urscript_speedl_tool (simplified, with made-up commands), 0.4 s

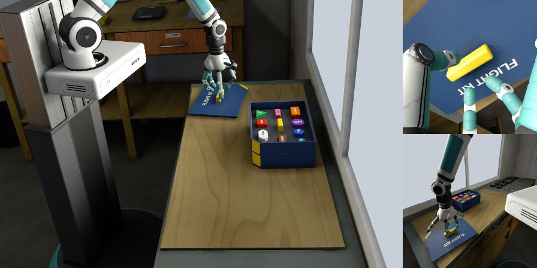R 6 834 1746, 0 100 0, -97 0 26, 47, tips 0 -32 146, 113 -37 129, 18 25 146, -19 26 146, -112 -37 129. Base. Camera 1708, -4 52 86, 100 8 0

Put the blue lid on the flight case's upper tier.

speedl(in_tool([-0.003, 0.003, 0.014, 0.00, 0.00, -0.01]), a=5)
rq_move(180)
set_thumb([0.000, 0.005, -0.001])
set_index([0.000, 0.000, 0.000])
set_middle([-0.003, -0.003, 0.000])
set_ring([0.002, -0.004, -0.001])
set_little([0.000, 0.000, 0.000])
set_base([0.000, 0.000, 0.000])
